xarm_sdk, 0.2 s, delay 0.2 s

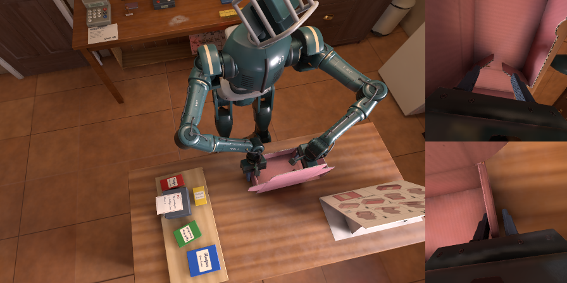R 468 -102 885, 42 -7 -90, 3 -100 9, 27. L 469 121 946, 2 -1 -100, -100 6 -2, 69. Base. Camera 699 -327 1984, -39 7 -92, 22 98 -2
right.set_servo_cartesian([468.4, -102.0, 884.5, 174.4, -24.7, 4.1])
right.set_gripper_position(210)
left.set_servo_cartesian([468.9, 120.6, 946.3, -179.1, -0.3, -93.2])
left.set_gripper_position(530)
base.move(0.0, 0.0, 0.0)

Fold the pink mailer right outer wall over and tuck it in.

right.set_servo_cartesian([470.3, -97.8, 885.3, 179.8, -26.5, 1.1])
right.set_gripper_position(104)
left.set_servo_cartesian([465.9, 119.9, 933.7, -180.2, -0.5, -93.6])
left.set_gripper_position(524)
base.move(0.0, -0.1, 0.0)
